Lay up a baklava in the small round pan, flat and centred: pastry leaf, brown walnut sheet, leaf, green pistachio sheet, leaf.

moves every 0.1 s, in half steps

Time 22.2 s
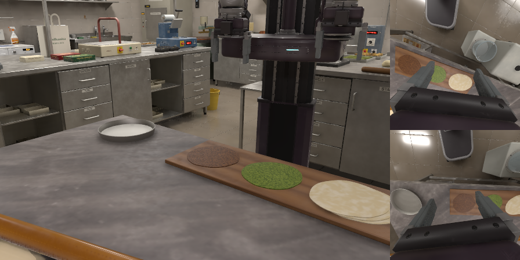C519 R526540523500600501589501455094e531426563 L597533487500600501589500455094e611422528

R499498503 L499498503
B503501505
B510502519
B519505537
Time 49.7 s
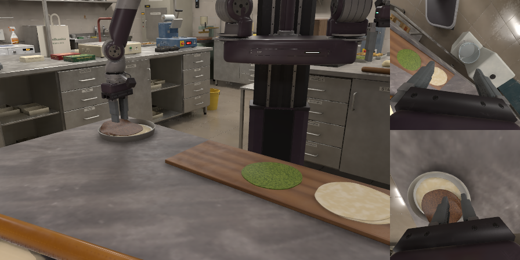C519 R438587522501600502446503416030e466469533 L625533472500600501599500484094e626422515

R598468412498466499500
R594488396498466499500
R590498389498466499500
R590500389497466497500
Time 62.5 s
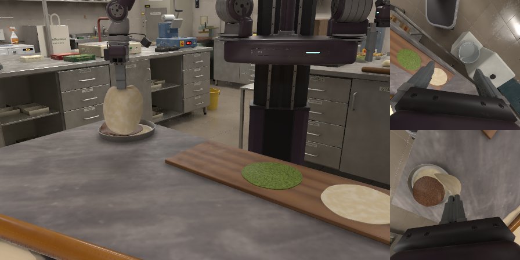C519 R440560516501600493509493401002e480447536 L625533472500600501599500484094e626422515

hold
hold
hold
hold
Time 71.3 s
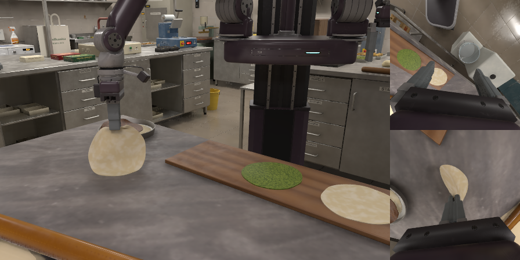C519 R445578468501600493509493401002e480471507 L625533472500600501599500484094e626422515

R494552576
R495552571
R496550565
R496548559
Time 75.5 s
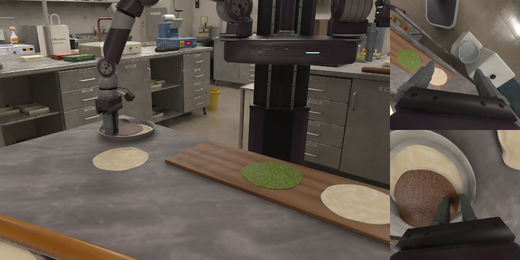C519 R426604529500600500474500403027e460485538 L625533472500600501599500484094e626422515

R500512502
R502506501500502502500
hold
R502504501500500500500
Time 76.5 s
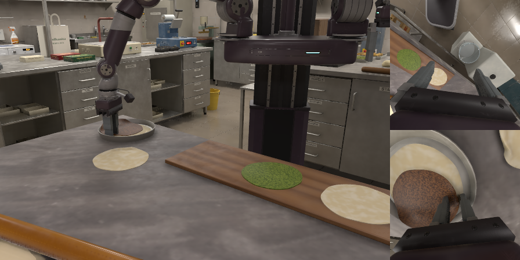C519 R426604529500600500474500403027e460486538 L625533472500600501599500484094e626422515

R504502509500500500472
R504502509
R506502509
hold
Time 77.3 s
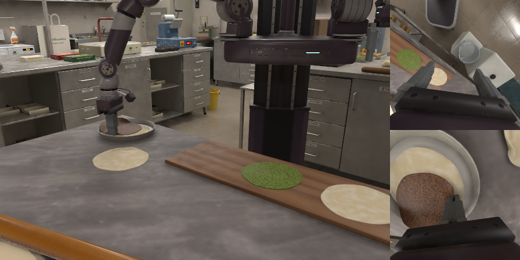C519 R426603531500600500474500403003e460485539 L625533472500600501599500484094e626422515

R508464523
R509460529
R513458534
R512456538
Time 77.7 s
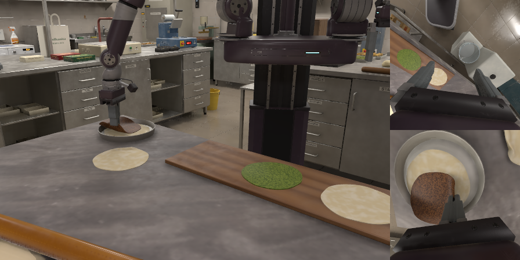C519 R428596537500600500474500403003e462477543 L625533472500600501599500484094e626422515

R513454544
R515452550
R516450554
R516448554
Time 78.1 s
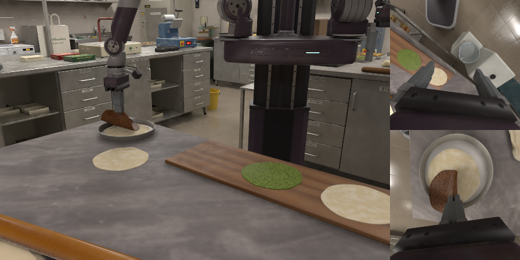C519 R430586546500600500474500403003e465467550 L625533472500600501599500484094e626422515

R515448550500498500500
R511452543500492500500
R507456535502480500500
R503458530501470498500
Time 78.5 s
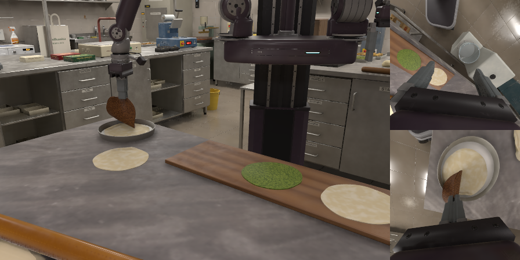C519 R432576555499600500481499402003e469459556 L625533472500600501599500484094e626422515

R500458527502464500500
R500456525500464500500
R500456525500464500500
R500458525502464500500
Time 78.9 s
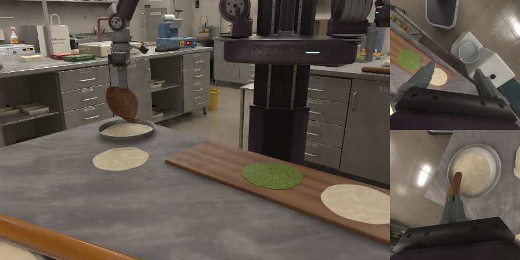C519 R432567561500600499507499400002e472452559 L625533472500600501599500484094e626422515

R500464518502470500500
R500472515500476500500
R500482508500486500500
R501492506500492500500
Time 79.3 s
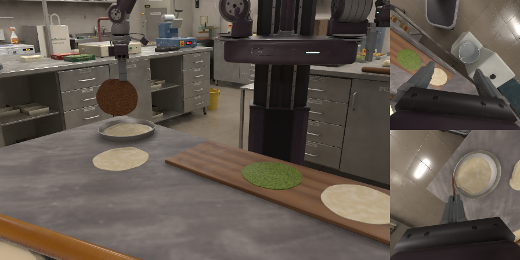C519 R431562564500600500524500403002e474449561 L625533472500600501599500484094e626422515

R502496501
hold
hold
hold
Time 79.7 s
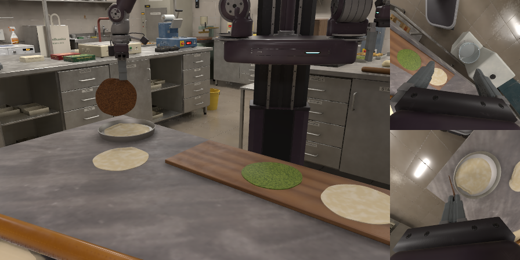C519 R431561564500600500525500403002e474449561 L625533472500600501599500484094e626422515

hold
hold
R502498500
hold
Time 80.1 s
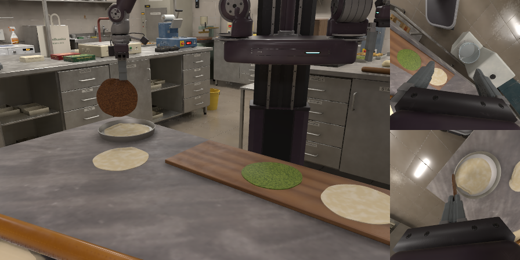C519 R431561564500600500525500403002e474449561 L625533472500600501599500484094e626422515

hold
hold
hold
hold
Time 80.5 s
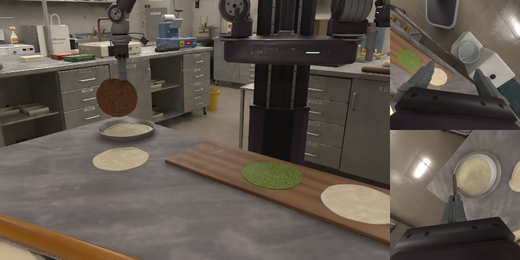C519 R431562564500600500525500403002e474449561 L625533472500600501599500484094e626422515

hold
hold
hold
hold
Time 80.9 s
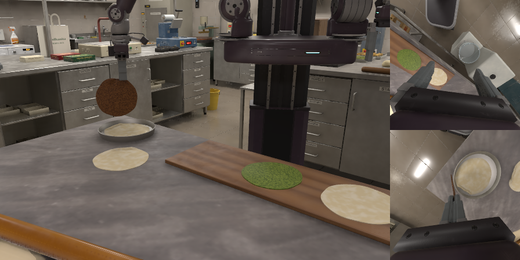C519 R431562564500600500525500403002e474449561 L625533472500600501599500484094e626422515

hold
hold
hold
hold
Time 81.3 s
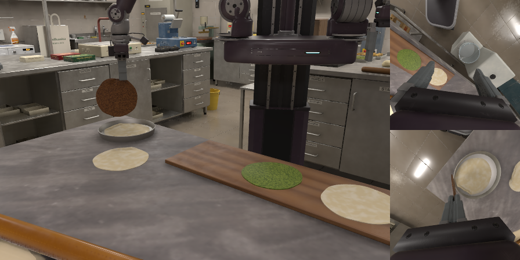C519 R431562564500600500525500403002e474449561 L625533472500600501599500484094e626422515

hold
hold
hold
hold
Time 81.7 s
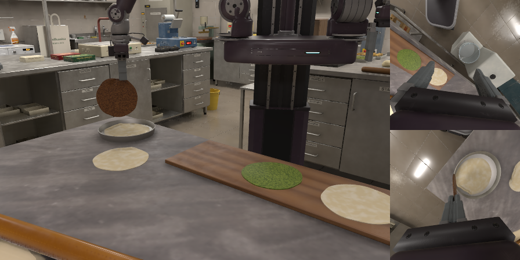C519 R431562564500600500525500403002e474449561 L625533472500600501599500484094e626422515

hold
hold
hold
hold
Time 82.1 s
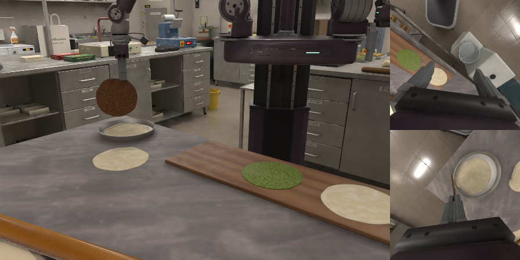C519 R431562564500600500525500403002e474449561 L625533472500600501599500484094e626422515

hold
hold
R517500502
R531504507
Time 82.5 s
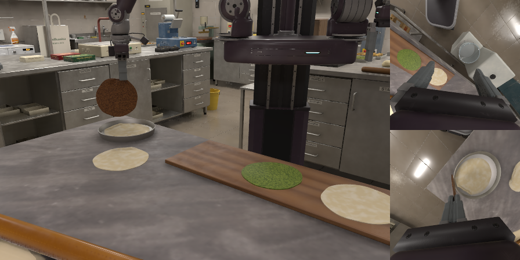C519 R432562564500600500525500403002e475449561 L625533472500600501599500484094e626422515

R533504508
R528506505
R521530493
R512554481
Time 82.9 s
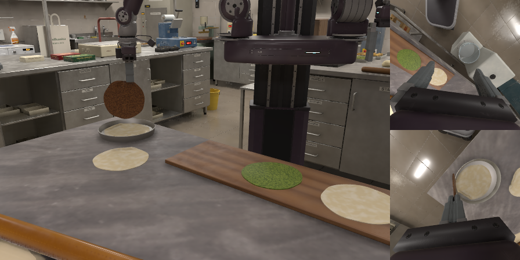C519 R438565565500600500525500403002e476449561 L625533472500600501599500484094e626422515

R508562467
R512554456
R517550442
R520550433
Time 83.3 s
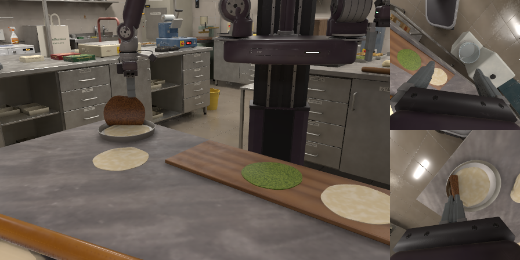C519 R440578556501600500525500403002e471457556 L625533472500600501599500484094e626422515

R521550429
R521552429
R516542440
R513532453
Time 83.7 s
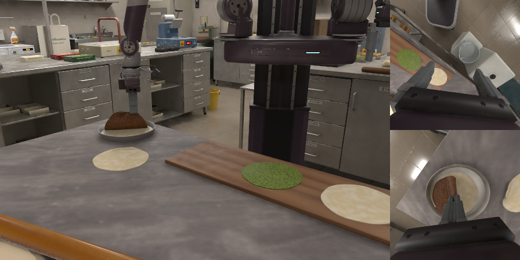C519 R444588542500600501525500403002e468465546 L625533472500600501599500484094e626422515

R514536457
R514544455
R514544457
R511538462
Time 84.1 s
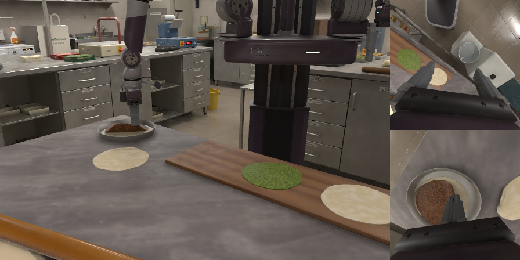C519 R446597533500600500525500403002e467473538 L625533472500600501599500484094e626422515

R510530473
R506522484
R504512491
R503504495
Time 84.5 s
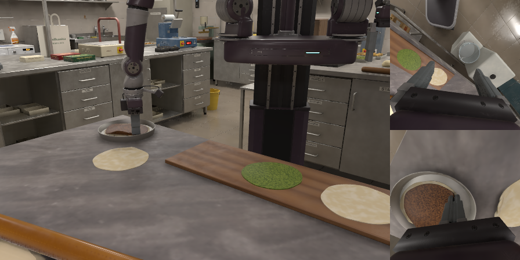C519 R447603528500600500525500403002e466478535 L625533472500600501599500484094e626422515

hold
hold
hold
R502498501500500500513
hold
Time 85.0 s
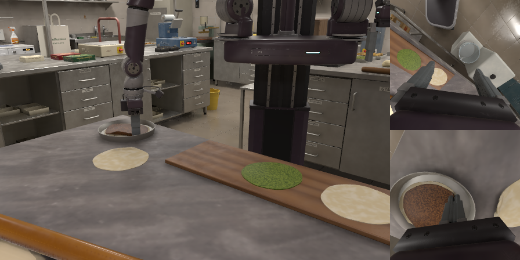C519 R447603528500600500525500403009e466478534 L625533472500600501599500484094e626422515

hold
hold
R499490496
R497478488500504500500
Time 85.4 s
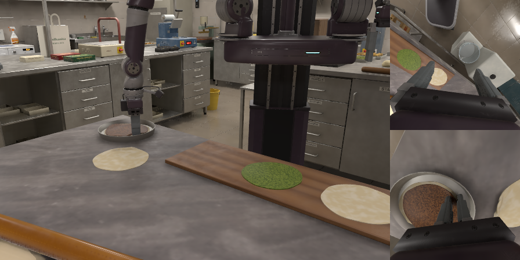C519 R447602528500600500525500403015e466478534 L625533472500600501599500484094e626422515

R494476467498508500506
R487486439498512499500
R487498423498512499504
R492500418496512499500
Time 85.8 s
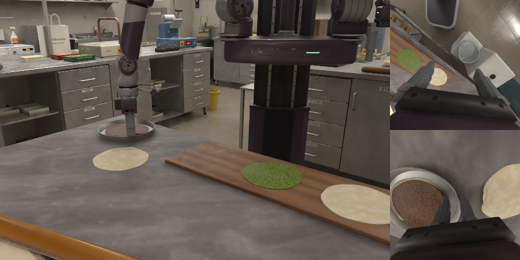C519 R445599519500600499519499402026e468477528 L625533472500600501599500484094e626422515

R495500423496512501503
R495500431496510501500
R497500445496508501500
R499498461498506499500
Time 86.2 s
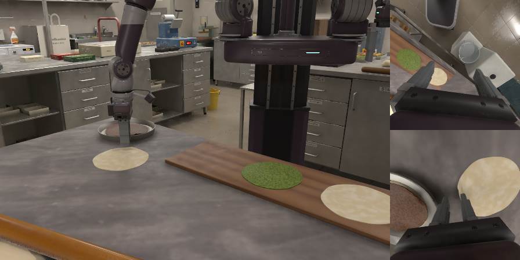C519 R443600502500600498511498401029e470480520 L625533472500600501599500484094e626422515

R499498478498504499500
R500498490498502500500
R501498498
hold
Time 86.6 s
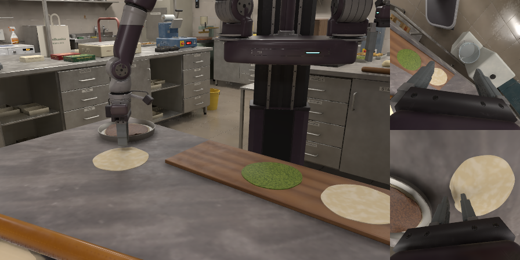C519 R443600499500600497509497400029e471481518 L625533472500600501599500484094e626422515

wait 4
R500498502
hold
hold
hold
R501502504
R501512504
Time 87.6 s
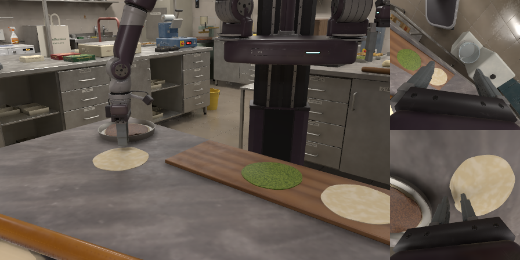C519 R442601499500600497509497400029e470481518 L625533472500600501599500484094e626422515

R499522504
R499524504
R500518502
R502512501
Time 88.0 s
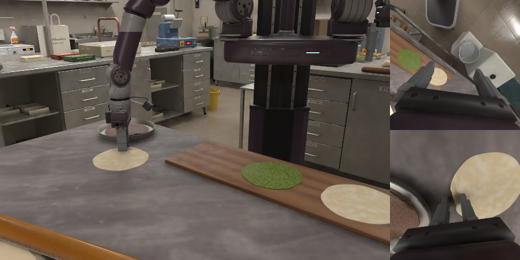C519 R442606500501600497509497400029e470486518 L625533472500600501599500484094e626422515

R502506501
R502508501
R502506501
hold
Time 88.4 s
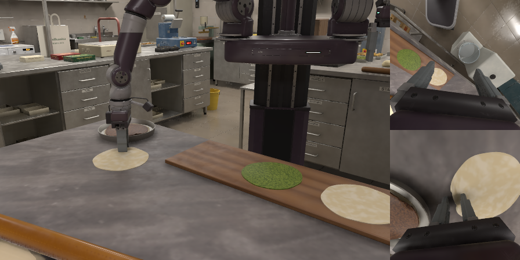C519 R442606500500600497509497400029e469486518 L625533472500600501599501484094e626422515

hold
hold
hold
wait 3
R502506501500500500471
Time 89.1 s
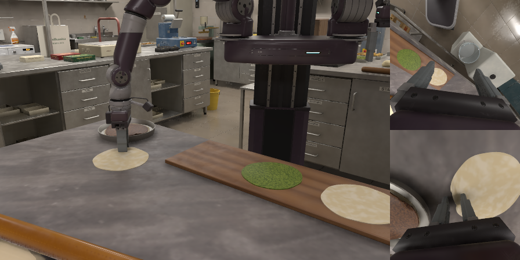C519 R442606500500600497509497400029e469486518 L625533472500600501599500484094e626422515

hold
hold
hold
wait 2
R502484501
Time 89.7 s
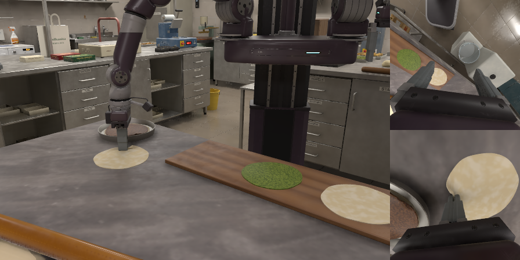C519 R442606499500600496509496400003e469486518 L625533472500600501599500484094e626422515

R503468503
R502450501
R505442503
R505434503
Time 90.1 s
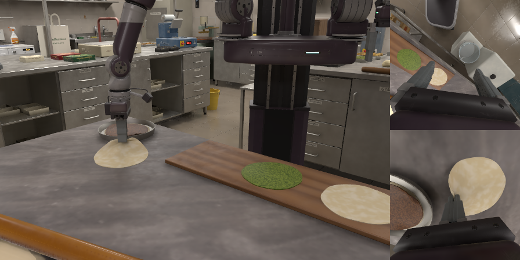C519 R442597499500600496509496400003e471478519 L625533472500600501599500484094e626422515

R503430503
R502424501
R500420502
R501416504
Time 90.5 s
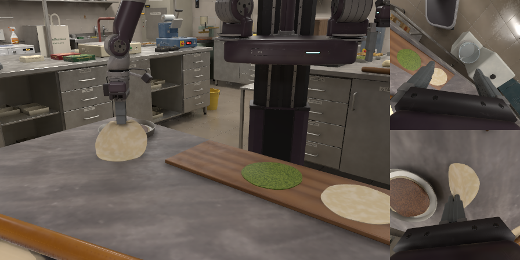C519 R442582499500600496509496400003e475465521 L625533472500600501599500484094e626422515

R501412512
R497412528
R493418545
R490442558
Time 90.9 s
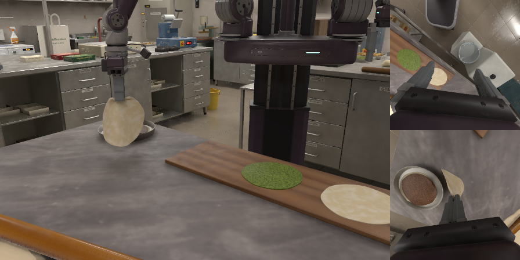C519 R441564504500600496509496400003e479452528 L625533472500600501599500484094e626422515

R489466563
R490484550
R494492534
R499498519
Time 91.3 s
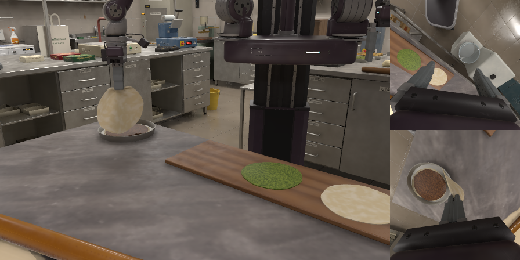C519 R439560514500600496509496400003e480448534 L625533472500600501599500484094e626422515

R500498510
hold
hold
hold
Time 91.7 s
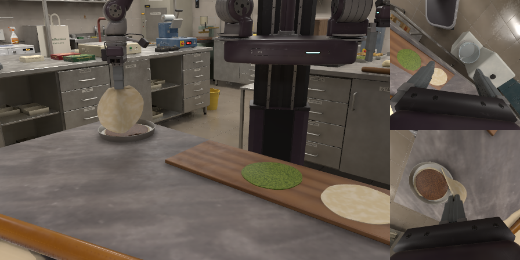C519 R439560515500600497509497400003e479448534 L625533472500600501599500484094e626422515

hold
hold
hold
hold
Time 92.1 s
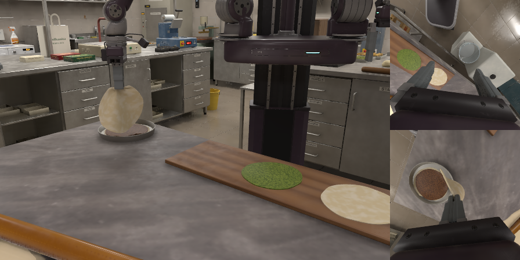C519 R439560515500600497509497400003e479448534 L625533472500600501599500484094e626422515

hold
hold
hold
hold
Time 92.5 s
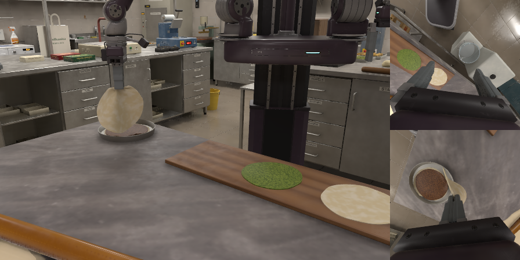C519 R439560515500600497509497400003e479448534 L625533472500600501599500484094e626422515

hold
hold
hold
hold
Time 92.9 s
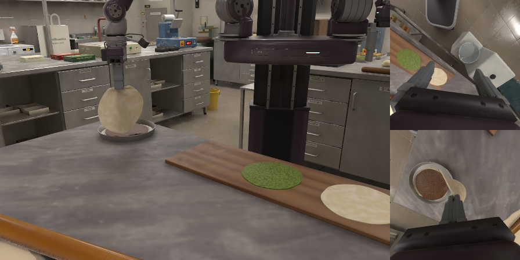C519 R439560515500600497509497400003e479448534 L625533472500600501599500484094e626422515

hold
hold
hold
hold
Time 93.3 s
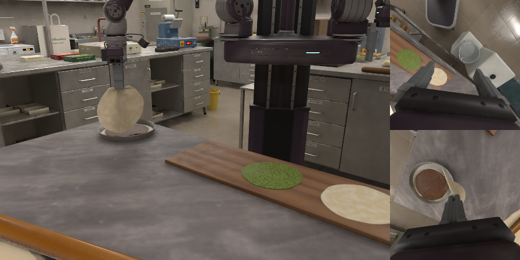C519 R439560515500600497509497400003e479448534 L625533472500600501599500484094e626422515

hold
hold
hold
hold
